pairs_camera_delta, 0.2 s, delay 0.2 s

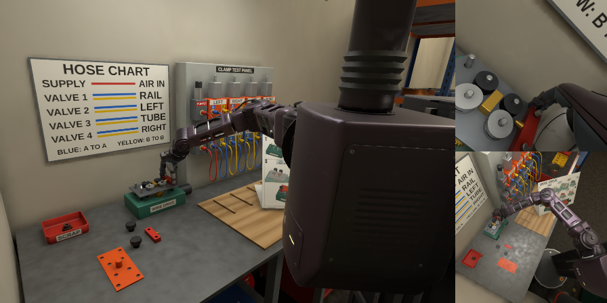R -226 104 979, -4 95 30, -66 -25 71, 65, tips 13 3 105, 20 81 106, 5 79 105, -8 35 48, -18 35 42. Base. Camera 497, 4 -95 -30

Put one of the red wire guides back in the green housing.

position x=+0 y=+3 z=+0 rotation rx=+0.0 ry=-0.5 rz=-0.1 grip=-15 thumb thumb_x=+0 thumb_y=+1 thumb_z=+0 index index_x=+0 index_y=+0 index_z=+0 middle middle_x=+0 middle_y=-3 middle_z=+0 ring ring_x=+0 ring_y=+0 ring_z=+0 little little_x=+0 little_y=+0 little_z=+0 | base forward=+0 left=+0 turn_left=+0.0
